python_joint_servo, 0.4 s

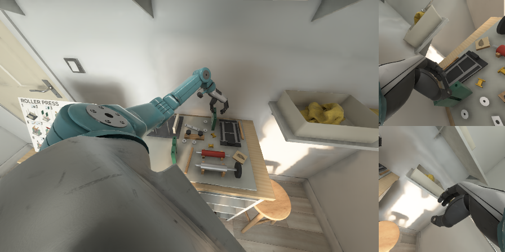R joints 4 51 12 131 60 -58 5, 449 -291 1183, 43 20 -88, 80 38 47, 40, tips 15 19 124, 24 74 126, 6 74 125. L joints 44 38 -11 63 66 -81 -52, 551 396 1032, 0 0 -100, -72 70 0, 34, tips 15 -22 124, 24 -71 125, 6 -71 125. Torso joints 446. Base. Head 51 47. Camera 79 63 1502, 43 53 -73, 78 -62 0
right.servo_j([0.070, 0.894, 0.202, 2.287, 1.046, -1.017, 0.081])
right.gripper.move(0.040)
right.move_thumb(0.015, 0.019, 0.124)
right.move_index(0.024, 0.074, 0.126)
right.move_middle(0.006, 0.074, 0.125)
left.servo_j([0.766, 0.659, -0.183, 1.100, 1.143, -1.407, -0.905])
left.gripper.move(0.034)
left.move_thumb(0.015, -0.022, 0.124)
left.move_index(0.024, -0.071, 0.125)
left.move_middle(0.006, -0.071, 0.125)
torso.move(0.446)
base.move(0.000, 0.000, 0.000)
head.move(0.897, 0.821)

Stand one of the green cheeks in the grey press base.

right.servo_j([0.071, 0.894, 0.201, 2.288, 1.044, -1.018, 0.083])
right.move_thumb(0.015, 0.018, 0.124)
right.move_index(0.024, 0.074, 0.125)
left.servo_j([0.742, 0.663, -0.173, 1.072, 1.158, -1.387, -0.956])
left.move_index(0.024, -0.072, 0.125)
